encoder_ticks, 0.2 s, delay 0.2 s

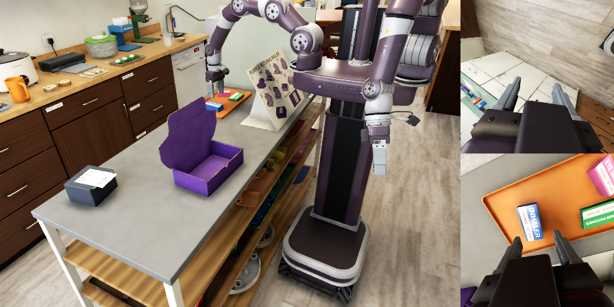R joints 95 51 21 72 0 36 1, 19 -657 92, 0 1 -100, -99 10 0, 66. L joints -12 16 44 106 -108 21 38, 444 181 156, 41 26 -87, -89 -11 -45, 66. Torso joints 838. Base. Camera 1254 210 673, -71 -46 -53, -52 85 -5
3129,2626,2293,2870,2047,2455,2059,66,1907,2230,2545,3252,815,2288,2480,66,838,0,0,2048

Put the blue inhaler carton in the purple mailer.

3113,2754,2275,2766,2048,2446,2070,66,1908,2229,2546,3251,813,2287,2481,66,838,0,0,2048
